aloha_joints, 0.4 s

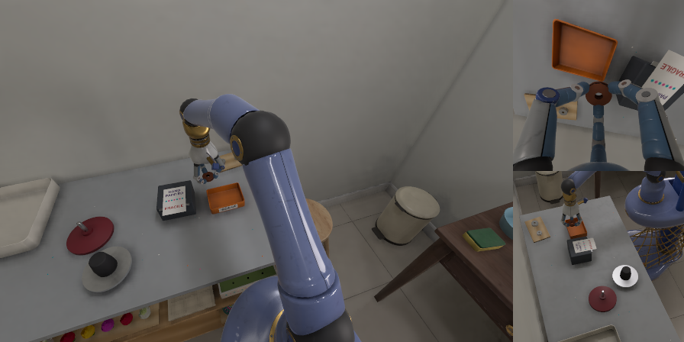R joints -7 38 11 77 -7 66 -58, 589 128 127, 0 0 -100, 22 97 0, 32, tips 0 -24 146, 21 12 146, -21 12 146. Torso joints 472. Base. Camera 18 126 698, 67 -21 -71, -30 -95 0
[-0.119, 0.660, 0.191, 1.338, -0.129, 1.153, -1.021, 0.23, 0.000, -0.024, 0.146, 0.021, 0.012, 0.146, -0.021, 0.012, 0.146, 0.472, 0.000, 0.000, 0.000]

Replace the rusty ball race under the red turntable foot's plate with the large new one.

[-0.119, 0.659, 0.191, 1.338, -0.130, 1.153, -1.021, 0.13, 0.000, 0.001, 0.133, -0.008, -0.005, 0.128, 0.008, -0.004, 0.128, 0.472, 0.004, -0.014, 0.005]
